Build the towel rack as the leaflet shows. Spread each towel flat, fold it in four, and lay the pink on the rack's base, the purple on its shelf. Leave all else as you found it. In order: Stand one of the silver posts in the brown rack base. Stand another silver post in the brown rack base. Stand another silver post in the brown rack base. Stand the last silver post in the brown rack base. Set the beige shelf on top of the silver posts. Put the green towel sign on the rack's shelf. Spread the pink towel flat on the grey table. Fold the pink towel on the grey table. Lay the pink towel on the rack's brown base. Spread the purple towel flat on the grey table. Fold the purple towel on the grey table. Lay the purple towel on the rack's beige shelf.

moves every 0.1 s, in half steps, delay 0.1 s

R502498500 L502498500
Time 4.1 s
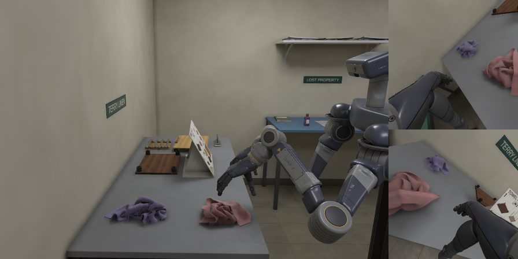C514 R562642592500600500402500518096t515488623i521606624m504606625r487607622l472604602e635651578 L539620493500600500598500482096t515512623i521394624m504394625r487393622l472396602e593611429

E490504
R502500500 E465513
E431526
E403536
E390541
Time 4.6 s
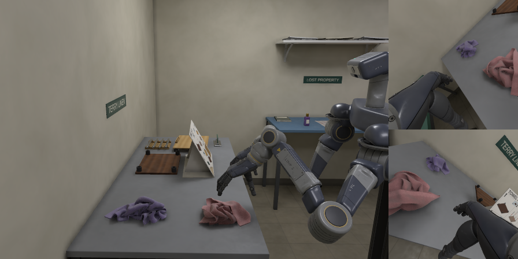C514 R562642592500600500402500518096t515488623i521606624m504606625r487607622l472604602e635651578 L539620493500600500598500482096t515512623i521394624m504394625r487393622l472396602e593611428

E396539
E420530
hold
hold
hold
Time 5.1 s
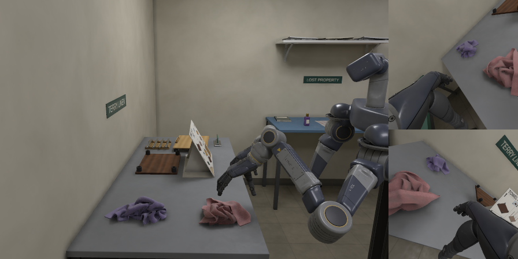C514 R562643592500600500402500518096t515488623i521606624m504606625r487607622l472604602e635651578 L539620493500600500598500482096t515512623i521394624m504394625r487393622l472396602e593611428

hold
hold
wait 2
R501482507501500507500t500506501i500494501m500493500r500493500l500495503 L500488494501500507500t500494501i500506501m500507500r500507500l500505503
R498462516502498517500t500512501i500488501m500488500r500488500l500491505 L496474487504502516500t500489501i500512501m500512500r500512500l500509505
R495438527503498527500t500512501i500486501m500488500r500488500l501491504 L491456479506502527500t500488501i500514501m500512500r500512500l500509504
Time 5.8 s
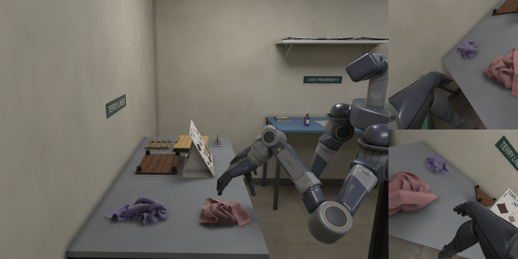C514 R562641593498600500402498518096t515490624i521604625m504604625r487605622l472603603e634651578 L538619492498600500598502482096t515510624i521396625m504396625r488395622l472397603e593611428

R492416535505498537500t500512500i500489500m500488500r500488500l501490504 L488442470509502538500t500488500i500511500m500512500r500512500l501510504
R492404541506498544500t500512500i500489500m500488500r500488500l500492503 L484432466510502543500t500488500i500511500m500512500r500512500l501508503
R490400542506498547500t500512500i500489500m500488500r500488500l500486502 L483430464510502546500t500488500i500511500m500512500r500512500l500513502e542520471
R489400544507496548500t500512500i500489500m500488500r500488500l500487500 L481430463510504546500t500488500i500511500m500512500r500512500l500513501
R489400544507496548500t500511500i500489500m500488500r500488500l500490499 L481430463510504546500t500489500i500511500m500512500r500512500l500510499
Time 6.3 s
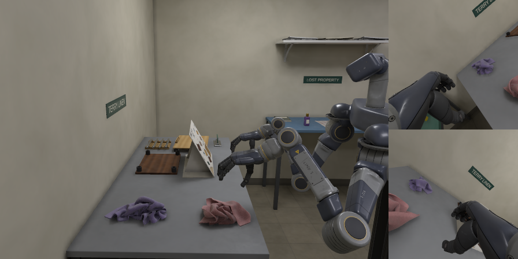C514 R558618603463593505408463515058t515510624i521583626m504584625r488584622l472586610e631648581 L533603485464593509591537481059t515490624i521417626m504416625r488416622l473414610e602615421

R489400544506498547500t500509500i500495500m500495500r500495500l500497500 L481430463511502547500t500491500i500505500m500505500r500505500l500502499
R487402545506498547500t500502500i500496500m500496500r500496500l500497500 L481432463511502547500t500498500i500504500m500504500r500504500l500503500
R487404545506498547500t500499500m500499500 L480432464511504547500t500497500l500503500e538536502
R487404545507496545500t500505499i500494499m500497499 L480432464510504546500t500495499i500505499m500503499
R487408542507496545500t500502500i500499500m500499500 L481436466510502543500t500498500i500501500m500501500
